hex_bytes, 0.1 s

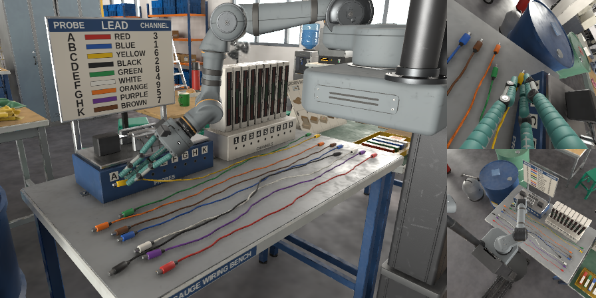R -263 395 886, -75 59 -30, -55 -81 -22, 18. Base. Camera 480, 0 33 94, 100 0 0

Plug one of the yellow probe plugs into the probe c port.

80B7FA7B580170D8B1FFF800800800
